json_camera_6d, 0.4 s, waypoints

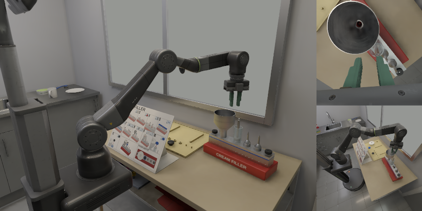R 387 -9 1106, 3 95 32, 100 -6 7, 24. Base. Camera 665, -2 -95 -32
{"arm": {"position": [0.387, -0.009, 1.106], "rotation": [-0.082, -0.313, 0.946, 0.996, -0.056, 0.068], "gripper": 0.024}, "base": [0.000, 0.000, 0.000]}

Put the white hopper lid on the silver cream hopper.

{"arm": {"position": [0.280, -0.004, 1.209], "rotation": [-0.009, -0.315, 0.949, 0.999, -0.032, -0.001], "gripper": 0.027}, "base": [0.000, 0.000, 0.000]}
